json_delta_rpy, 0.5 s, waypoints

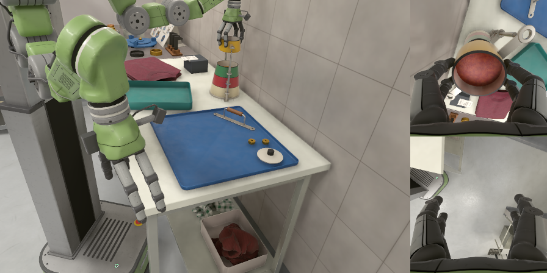R 426 -456 229, 14 1 -99, 74 -66 10, 126, tips 18 -74 147, 18 74 147, -18 74 147, -18 -74 147. L 477 552 261, 0 0 -100, -54 -84 0, 84, tips 18 51 147, 18 -49 147, -18 -48 147, -18 50 147. Base. Camera 615 -825 602, -14 83 -53, 98 20 6

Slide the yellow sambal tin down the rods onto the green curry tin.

{"right": {"position": {"x": -0.2, "y": -0.1, "z": 0.0}}, "left": {"position": {"x": -2.8, "y": 0.9, "z": -37.0}, "rotation": {"roll": -0.2, "pitch": 0.3, "yaw": 0.4}, "grip": 0.55, "thumb": {"thumb_x": -1.2, "thumb_y": -30.2, "thumb_z": -3.0}, "index": {"index_x": 3.0, "index_y": 44.0, "index_z": -9.0}, "middle": {"middle_x": 3.0, "middle_y": 44.1, "middle_z": -10.0}, "ring": {"ring_x": 3.0, "ring_y": -46.0, "ring_z": -9.0}}, "base": {"forward": -0.2, "left": -0.1, "turn_left": 0.0}}
